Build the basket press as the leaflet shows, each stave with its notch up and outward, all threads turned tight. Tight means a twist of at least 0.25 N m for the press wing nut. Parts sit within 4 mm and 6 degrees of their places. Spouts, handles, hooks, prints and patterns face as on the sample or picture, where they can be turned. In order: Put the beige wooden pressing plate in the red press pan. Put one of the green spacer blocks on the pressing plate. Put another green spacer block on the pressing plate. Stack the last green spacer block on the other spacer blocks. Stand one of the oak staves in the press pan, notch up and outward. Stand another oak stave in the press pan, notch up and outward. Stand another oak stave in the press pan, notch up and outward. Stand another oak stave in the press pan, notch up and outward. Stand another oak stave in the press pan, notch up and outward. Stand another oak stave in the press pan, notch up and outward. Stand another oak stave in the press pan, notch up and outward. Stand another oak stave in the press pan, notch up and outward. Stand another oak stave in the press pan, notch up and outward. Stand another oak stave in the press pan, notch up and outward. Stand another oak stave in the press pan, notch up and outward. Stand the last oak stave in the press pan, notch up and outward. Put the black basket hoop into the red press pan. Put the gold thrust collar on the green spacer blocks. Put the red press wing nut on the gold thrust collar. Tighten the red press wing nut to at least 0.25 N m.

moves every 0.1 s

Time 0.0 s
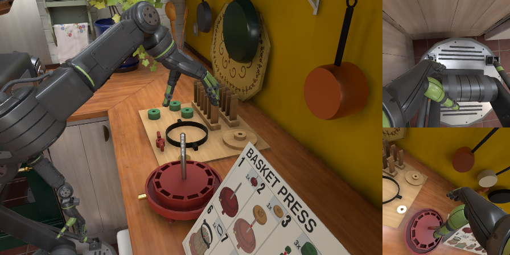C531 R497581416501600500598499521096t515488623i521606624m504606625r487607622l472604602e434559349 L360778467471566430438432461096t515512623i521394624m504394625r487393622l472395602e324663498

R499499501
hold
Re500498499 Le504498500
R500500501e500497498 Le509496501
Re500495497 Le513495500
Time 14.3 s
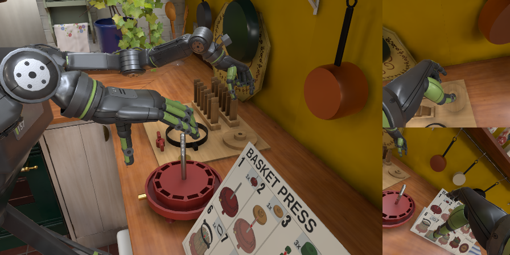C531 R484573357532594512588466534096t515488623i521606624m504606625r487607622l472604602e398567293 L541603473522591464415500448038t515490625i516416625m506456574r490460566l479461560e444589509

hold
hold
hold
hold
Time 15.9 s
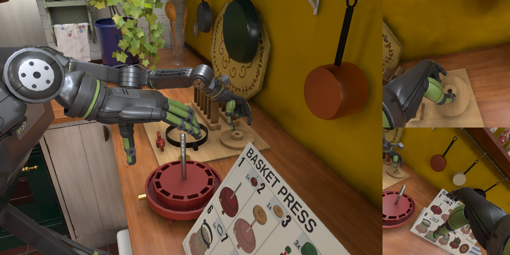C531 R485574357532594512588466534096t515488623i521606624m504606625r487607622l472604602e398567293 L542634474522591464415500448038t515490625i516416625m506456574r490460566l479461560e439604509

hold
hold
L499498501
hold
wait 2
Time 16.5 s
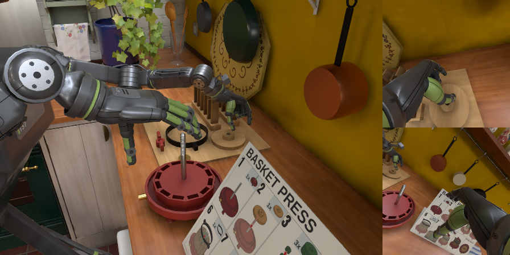C531 R485574357531594512588466534096t515488623i521606624m504606625r487607622l472604602e398567293 L542633474522591464415500448038t515490625i516416625m506456574r490460566l479461560e440604509

L492500501500499500500e498499506
L484501501
L477502500
L475504500
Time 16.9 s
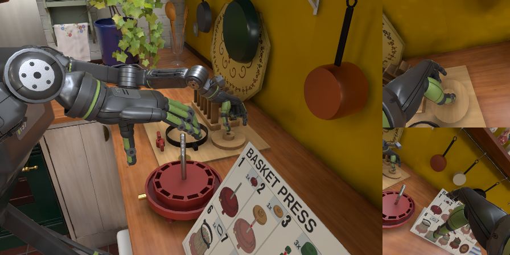C531 R485574357531594512588466535096t515488623i521606624m504606625r487607622l472604602e398567293 L538634474523591464415500447038t515490625i516416625m506456574r490460566l479461560e437605514

L481510500
L489516500
L495517500
L498513500
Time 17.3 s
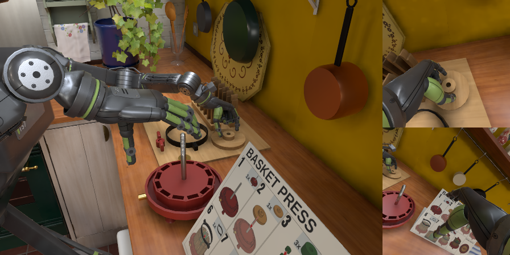C531 R485573357532594512588466534096t515488623i521606624m504606625r487607622l472604602e398567293 L531640473523591464415500447038t515490625i516416625m506456574r490460566l479461560e433610517

L499506500
hold
hold
Lt500493500i500505500
hold
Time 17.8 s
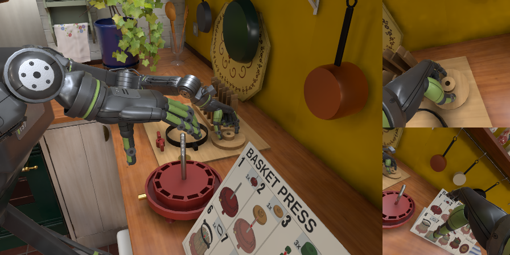C531 R485574357531594512588466535096t515488623i521606624m504606625r487607622l472604602e398567293 L531642473522591464415500447036t515489625i516417625m506456574r490460566l479461560e433610516

Li500505500
L499499501t500496500i500505500
Li500505500
Lt500496500i500505500
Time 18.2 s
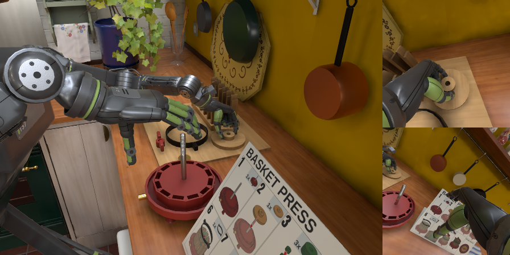C531 R485574357531594512588466534096t515488623i521606624m504606625r487607622l472604602e398567293 L531642473522591464415500447026t515482625i516425625m506456574r490460566l479461560e433610516

Lt500496500i500504500
Lt500496500i500504500
Lt500495500i500501500
Lt500495499i500504499l500500499
Lt501488497i501513497m500500497r500500497l500500498
